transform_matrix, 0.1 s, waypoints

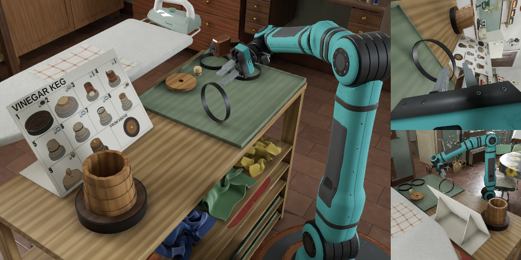R 577 -135 165, 23 91 -35, 9 34 94, 32. Camera -172 965 938, 49 -63 -60, -79 -62 0
matrix: -0.967 0.094 0.235 0.577 0.253 0.339 0.906 -0.135 0.006 0.936 -0.351 0.165; gripper: 0.032

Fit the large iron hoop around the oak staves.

matrix: -0.965 0.217 0.147 0.581 0.262 0.804 0.534 -0.124 -0.002 0.554 -0.833 0.179
